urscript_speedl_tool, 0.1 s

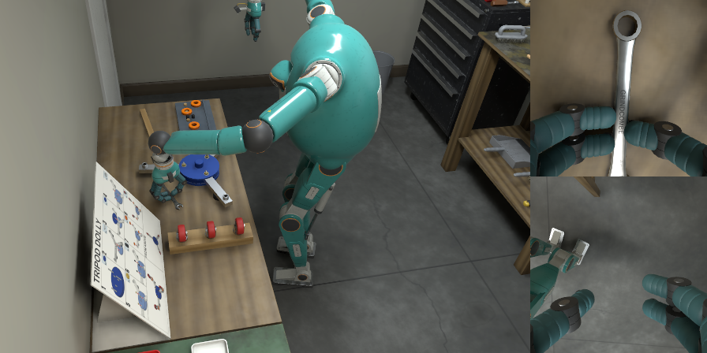R -2 977 2021, 0 100 0, -35 0 94, 40, tips 0 -29 145, 12 28 146, -12 28 146. L -255 1185 1236, 5 100 5, 83 -7 56, 6, tips 0 13 130, 12 -10 131, -12 -10 131. Base. Camera 1187, 3 66 75, 100 -5 0

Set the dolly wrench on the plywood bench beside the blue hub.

speedl(in_tool([0.000, 0.000, 0.000, 0.00, 0.00, 0.00]), a=5) # right
rq_move(175) # right
set_thumb([0.000, 0.000, 0.000]) # right
set_index([0.000, 0.000, 0.000]) # right
set_middle([0.000, 0.000, 0.000]) # right
speedl(in_tool([0.000, 0.000, 0.000, 0.00, 0.00, 0.00]), a=5) # left
rq_move(255) # left
set_thumb([0.000, 0.010, 0.010]) # left
set_index([0.000, -0.012, 0.019]) # left
set_middle([0.000, -0.014, 0.005]) # left
set_base([0.000, 0.000, 0.00])
